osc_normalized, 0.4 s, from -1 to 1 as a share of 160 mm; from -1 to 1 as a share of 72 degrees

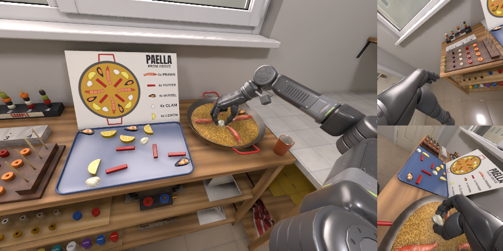R 424 -504 88, 1 1 -100, 70 71 1, 20, tips 15 29 124, 24 65 126, 6 65 125, -10 43 56, -22 42 51. L 443 399 241, 0 0 -100, -100 0 0, 96, tips 15 12 123, 21 -106 124, 4 -106 125, -13 -107 122, -28 -104 102. Base. Head -39 34. Camera 138 -56 481, 56 -52 -65, -62 -78 10

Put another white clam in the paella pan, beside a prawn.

[-0.187, -0.692, -0.026, 0.000, 0.000, 0.000, 0.89, 0.000, 0.000, 0.000, 0.000, 0.000, 0.000, 0.000, 0.000, 0.000, 0.000, 0.000, 0.000, 0.000, 0.000, 0.000, 0.000, -0.002, 0.001, 0.000, 0.000, 0.000, -1.00, 0.000, 0.000, 0.000, 0.000, 0.000, 0.000, 0.000, 0.000, 0.000, 0.000, 0.000, 0.000, 0.000, 0.000, 0.000, 0.000, 0.000, 0.000, 0.000, 0.000]
